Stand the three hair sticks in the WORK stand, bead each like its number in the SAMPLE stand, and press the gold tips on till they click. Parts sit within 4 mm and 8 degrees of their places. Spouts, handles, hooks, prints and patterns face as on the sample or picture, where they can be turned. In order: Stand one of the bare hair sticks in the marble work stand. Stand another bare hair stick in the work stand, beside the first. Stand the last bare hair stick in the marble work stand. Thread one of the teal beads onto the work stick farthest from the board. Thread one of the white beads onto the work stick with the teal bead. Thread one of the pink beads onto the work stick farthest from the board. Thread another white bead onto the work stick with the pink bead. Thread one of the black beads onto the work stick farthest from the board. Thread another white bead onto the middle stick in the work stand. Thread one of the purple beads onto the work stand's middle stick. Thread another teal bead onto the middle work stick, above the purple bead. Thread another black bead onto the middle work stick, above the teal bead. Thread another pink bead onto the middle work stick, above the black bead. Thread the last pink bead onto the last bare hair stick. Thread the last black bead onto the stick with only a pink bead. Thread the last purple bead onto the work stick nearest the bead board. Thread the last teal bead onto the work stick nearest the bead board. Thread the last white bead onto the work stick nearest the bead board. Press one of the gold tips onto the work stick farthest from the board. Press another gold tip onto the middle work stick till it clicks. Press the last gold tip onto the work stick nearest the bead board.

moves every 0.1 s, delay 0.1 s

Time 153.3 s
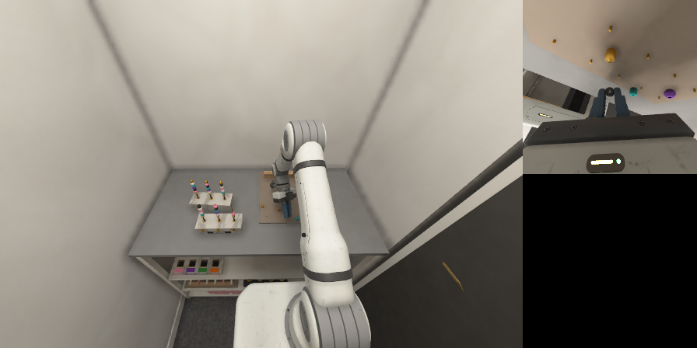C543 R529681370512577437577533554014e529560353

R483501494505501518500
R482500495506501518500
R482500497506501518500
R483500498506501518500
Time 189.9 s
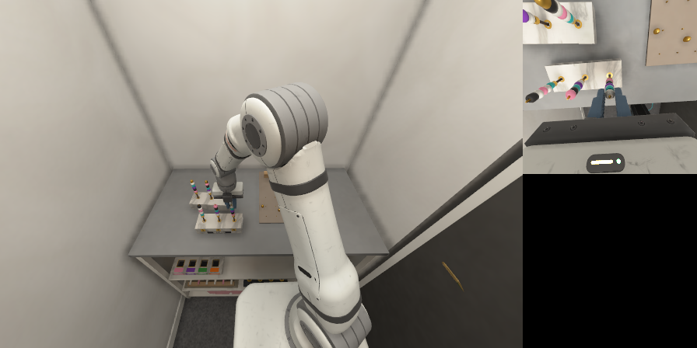C543 R468652365500600500600500503017e507529311

hold
hold
R501500500500500500508
hold
hold
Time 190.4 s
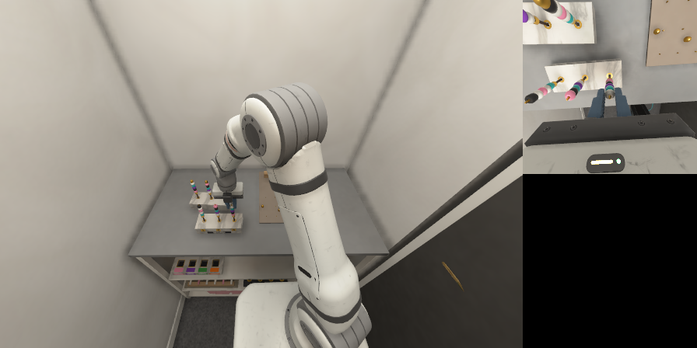C543 R468652365500600500600500503025e507528311

hold
R500497500
R500487500
R503478502
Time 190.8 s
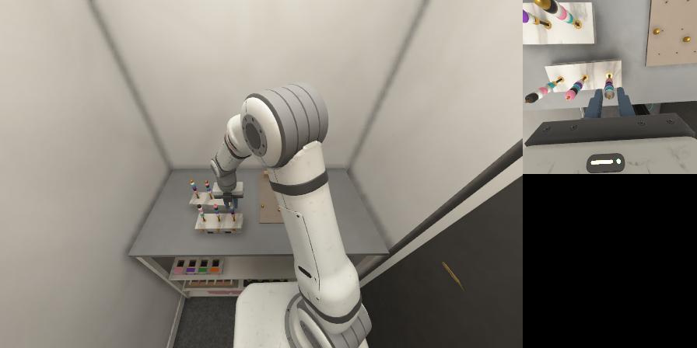C543 R468650364500600500600500503025e508528310

R513477509500500500497
R524483519
R533499527500500500500
R536516530
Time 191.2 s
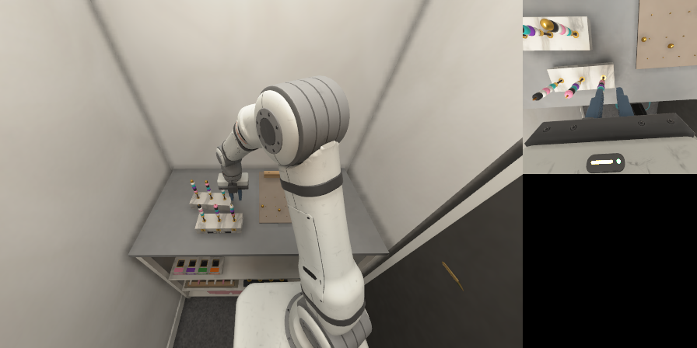C543 R477644372500600500600500503022e513526310

R535530528
R532537526
R531539524
R530539523
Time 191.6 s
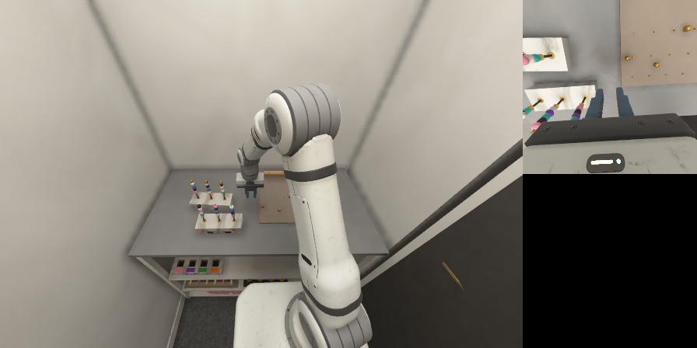C543 R491658383500600500600500503022e515533323

R527538521
R522536517
R514529511
R507522505
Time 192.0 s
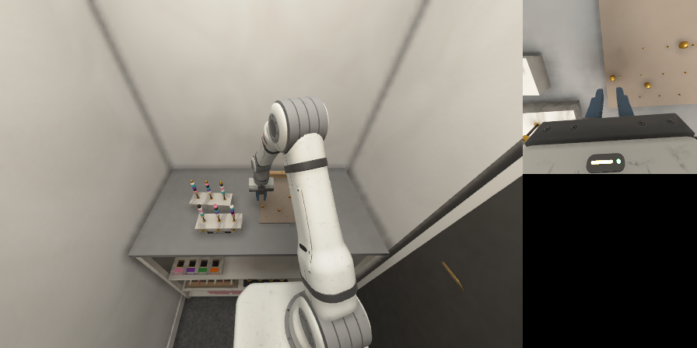C543 R500673390500600500600500503022e517542335

R502512502
R500504500
hold
hold
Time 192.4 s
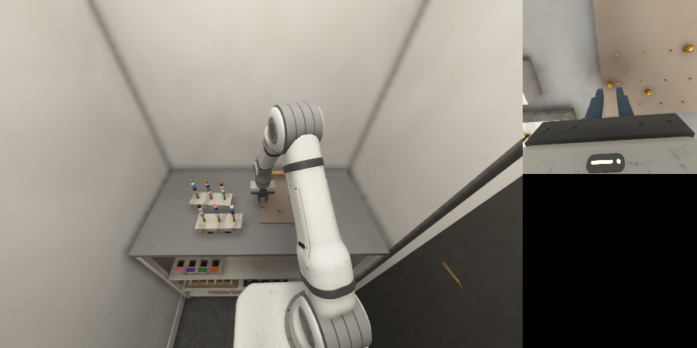C543 R500677391500600500600500503022e517544337

hold
R500500500
R500504500
R500511500
R500517500
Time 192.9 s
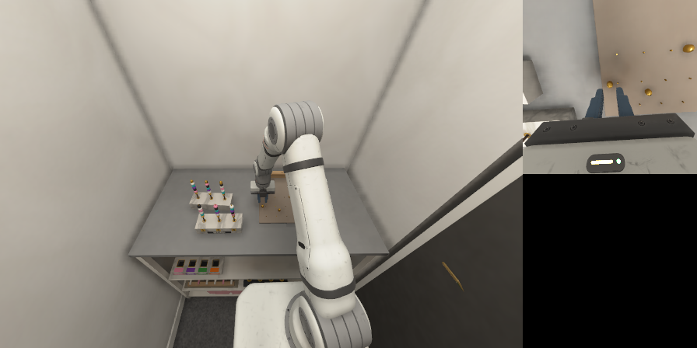C543 R500678391500600500600500503022e516545339

R500518500
R500515500
R500511500
R500508500
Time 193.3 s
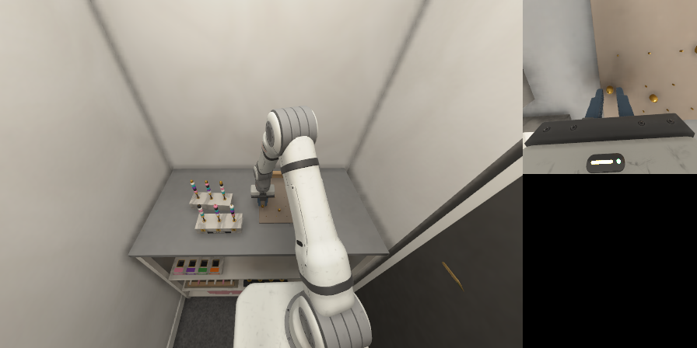C543 R500685391500600500600500503022e515549342

hold
hold
R500499500500500500478
hold
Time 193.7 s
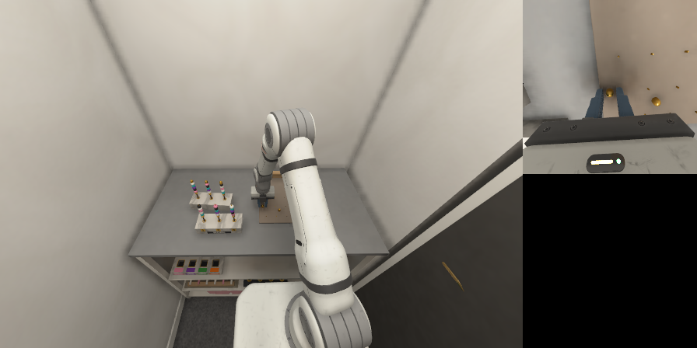C543 R500686391500600500600500503022e515549343

hold
hold
hold
hold
R500488499
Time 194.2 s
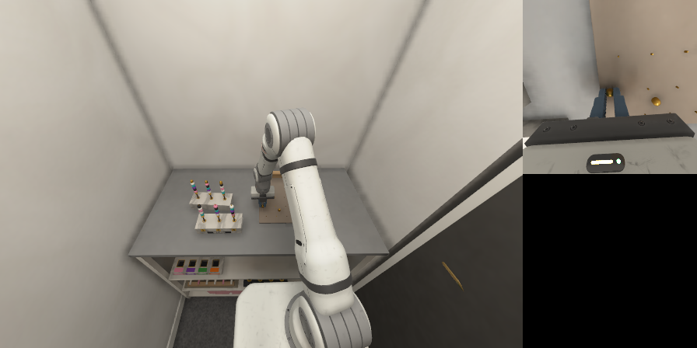C543 R500686391500600500600500503012e515549342

R499476499
R496469498
R491468496
R480465492
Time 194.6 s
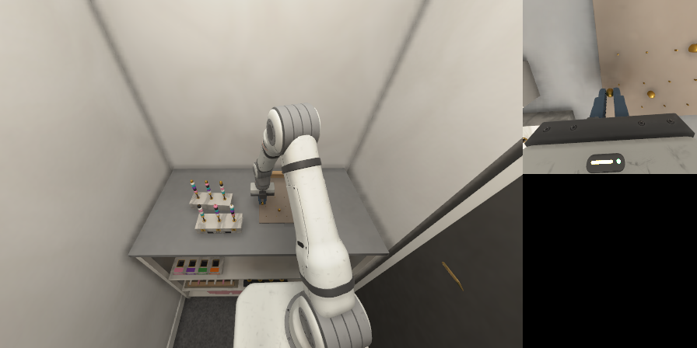C543 R499676391500600501600500503012e516542336

R471462488
R465461486
R464462486
R464463486
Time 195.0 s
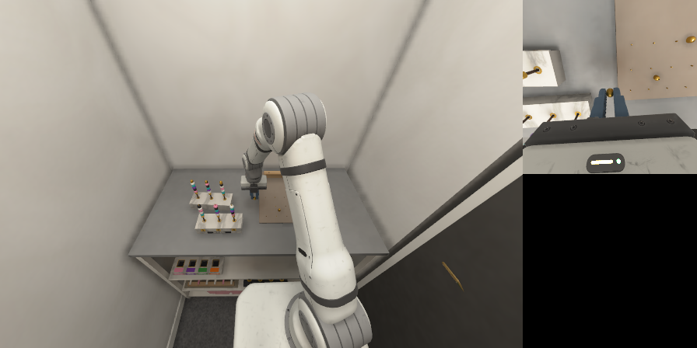C543 R487660386500600501600500503012e512534324

R464463486
R462466485
R459471484
R455479483
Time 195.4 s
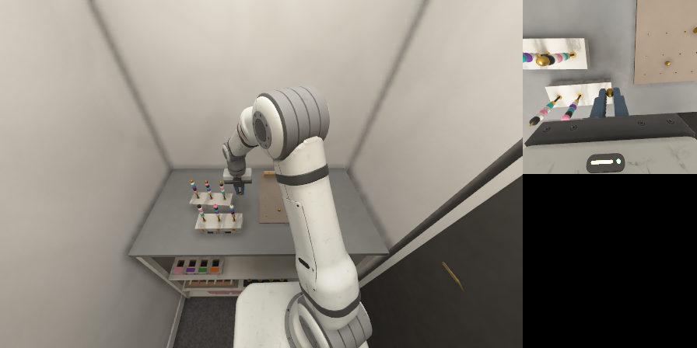C543 R471645379500600501600500503012e508530315

R452486481
R450491481
R450493481
R452494481
